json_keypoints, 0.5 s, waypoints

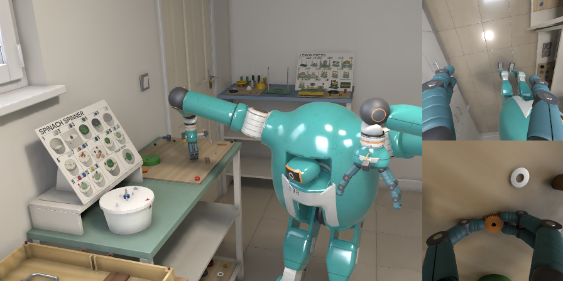R -105 -670 7, -1 -1 -100, 70 71 -1, 23, tips 0 -20 129, 12 19 130, -12 21 130. L 391 260 234, 0 0 -100, 0 -100 0, 126, tips 0 75 145, 12 -74 147, -12 -74 147. Base. Camera 1474 486 775, -79 -52 -33, -54 84 -5
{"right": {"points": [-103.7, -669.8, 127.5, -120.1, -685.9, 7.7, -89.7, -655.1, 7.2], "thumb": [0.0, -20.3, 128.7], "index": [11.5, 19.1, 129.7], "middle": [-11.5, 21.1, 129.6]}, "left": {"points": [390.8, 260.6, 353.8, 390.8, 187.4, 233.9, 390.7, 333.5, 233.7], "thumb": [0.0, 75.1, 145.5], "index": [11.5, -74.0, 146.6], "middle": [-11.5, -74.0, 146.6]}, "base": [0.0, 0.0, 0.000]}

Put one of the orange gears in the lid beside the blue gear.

{"right": {"points": [-81.8, -664.0, 147.8, -93.5, -675.1, 28.1, -73.4, -654.8, 27.6], "thumb": [0.0, -16.4, 126.8], "index": [11.5, 16.2, 129.2], "middle": [-11.5, 16.8, 128.8]}, "left": {"points": [390.3, 259.7, 354.1, 390.4, 186.7, 234.1, 390.4, 332.8, 234.1]}, "base": [0.5, 0.5, 0.000]}
